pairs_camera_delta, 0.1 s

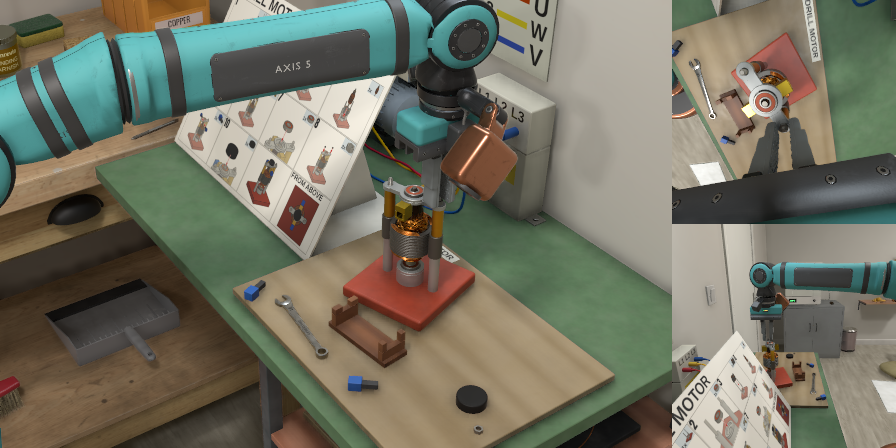R 128 -38 1242, -1 83 56, 84 -30 45, 15. Camera 853, 0 -83 -56

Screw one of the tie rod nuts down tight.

position x=+0 y=+0 z=+0 rotation rx=+0.0 ry=-28.2 rz=-19.9
